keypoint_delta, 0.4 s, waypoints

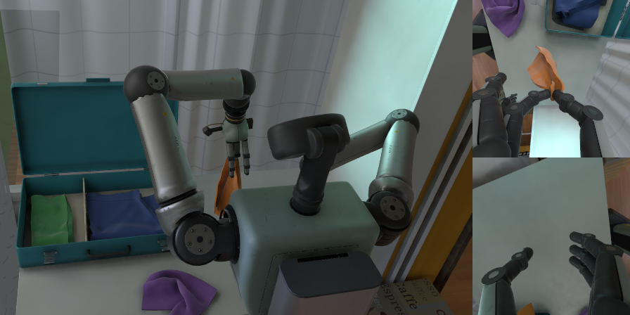R 389 1156 1191, 16 98 15, 10 14 -99, 59, tips 0 -39 145, 23 38 147, 0 38 146, -23 38 147. L 105 898 1235, 8 98 16, -27 -13 95, 1, tips 0 11 143, 23 -78 145, 0 -8 144, -23 -77 145. Base. Camera 1320, 8 59 80, 99 -13 0

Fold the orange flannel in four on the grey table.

R500500500499499504500500495t500500500i500500500m500501500r500501500 L505501502501501498499500506t500478487i500500500m500533478r500499500 B500500500
